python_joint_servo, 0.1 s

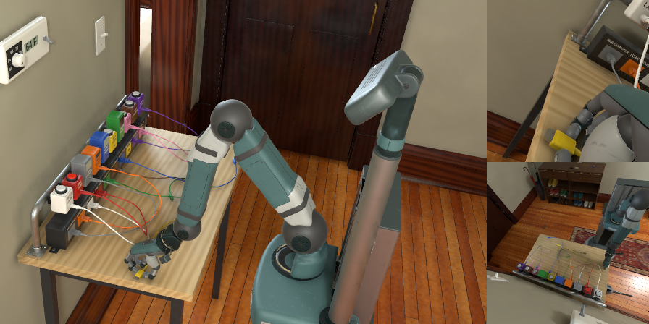R joints 2 33 139 -30 15, 485 12 -4, 3 16 -99, 97 -23 0, 6, tips 17 31 106, 18 61 108, 6 44 68. Torso joints 614. Base. Camera 61 1162 1216, 12 -83 -55, -97 -22 11
arm.servo_j([0.028, 0.582, 2.420, -0.520, 0.263])
arm.gripper.move(0.006)
arm.move_thumb(0.017, 0.031, 0.106)
arm.move_index(0.018, 0.061, 0.108)
arm.move_middle(0.006, 0.044, 0.068)
torso.move(0.614)
base.move(0.000, 0.000, 0.000)

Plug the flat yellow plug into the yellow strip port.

arm.servo_j([0.038, 0.614, 2.458, -0.647, 0.533])
arm.move_index(0.018, 0.060, 0.107)
arm.move_middle(0.006, 0.044, 0.070)
